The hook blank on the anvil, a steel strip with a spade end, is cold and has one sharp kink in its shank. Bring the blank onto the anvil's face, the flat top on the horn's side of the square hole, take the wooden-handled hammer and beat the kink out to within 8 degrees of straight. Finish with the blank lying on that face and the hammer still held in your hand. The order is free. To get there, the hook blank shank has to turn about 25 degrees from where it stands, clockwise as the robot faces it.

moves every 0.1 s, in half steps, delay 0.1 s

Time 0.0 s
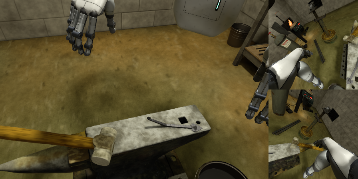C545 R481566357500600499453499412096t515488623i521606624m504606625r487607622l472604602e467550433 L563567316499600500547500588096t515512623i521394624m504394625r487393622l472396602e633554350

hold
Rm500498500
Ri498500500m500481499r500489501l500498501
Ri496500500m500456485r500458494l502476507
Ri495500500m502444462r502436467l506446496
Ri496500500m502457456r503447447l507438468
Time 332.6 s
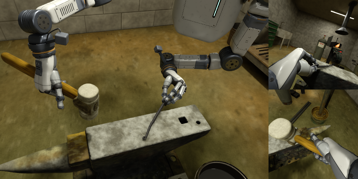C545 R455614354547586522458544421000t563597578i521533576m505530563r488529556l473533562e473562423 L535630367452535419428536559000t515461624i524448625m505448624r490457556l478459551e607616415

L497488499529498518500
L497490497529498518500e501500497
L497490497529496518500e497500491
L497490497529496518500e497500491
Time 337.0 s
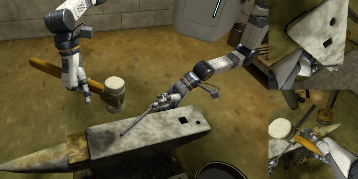C545 R482613359560578515464544418000t563597578i521533576m505530563r488529556l473533562e467568440 L526636363409495458504400504000t514461624i523448625m505448624r490457556l478459551e626614422

R554676509519500542500e527550461 Li498509496
R510676505524500547500e532544445
R496470501492500488500e492490507
R490356520478500453500 Lt501484494i499509497m500509495
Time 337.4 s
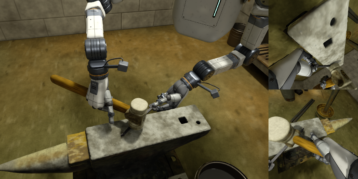C545 R488632361549585522458545421000t564597578i521533576m505530563r488529556l473533562e470573437 L526636363409495458504400504000t514461624i522447625m505448624r490457556l478459551e626614422

R497456497490502491500r500503494
R509632490517498545500
R504616507518496530500
R490402508482496470500
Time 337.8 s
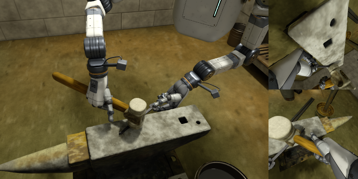C545 R489635358545587521456542421000t565597577i521530573m504528561r488529555l473533563e471575435 L526636363409495458504400504000t514461624i523448625m505448624r490457556l478459551e626614422

R467322526478500455500e460446558
R448358515485500488500
R440456529506496519500
R461506522510498516500
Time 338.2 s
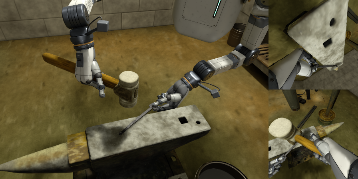C545 R479613365551584520459544420000t564596578i521534577m505531563r489529556l473532562e466566443 L526636363409495458504400504000t514461624i523448626m505448624r490457556l478459551e626615422

L500500500t503483494i498509496
R503482495
hold
hold
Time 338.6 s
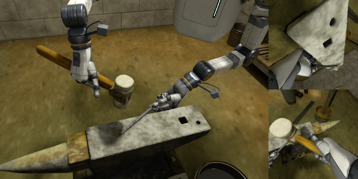C545 R478613365549585522458544421000t564596578i521534577m505531563r489529556l473532562e466565443 L526636363409495458504400504000t514461624i523448625m505448624r490457556l478459551e626615422

hold
R499490498
R499492498
hold
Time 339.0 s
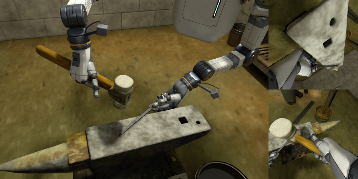C545 R478613365549585522458544421000t564596578i521534577m505531563r489529556l473532562e466565443 L526636363409495458504400504000t514461624i523448625m505448624r490457556l478459551e626615422

hold
hold
R533484478481500475500
R563498462475502464500 Li498510495m501508496
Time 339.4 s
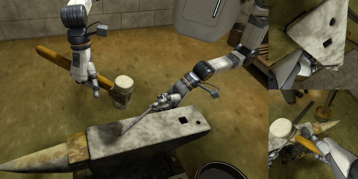C545 R480614364553583519460544420000t564597578i521534577m505531563r489529556l473532562e466566442 L526636363409495458504400504000t514461624i523448625m505448624r490457556l478459551e626615422

R553598469497500503500
R520710491524500551500e543558426
R502612506513500527500 Lt503483493i497510496m499506497
R493392511478498467500
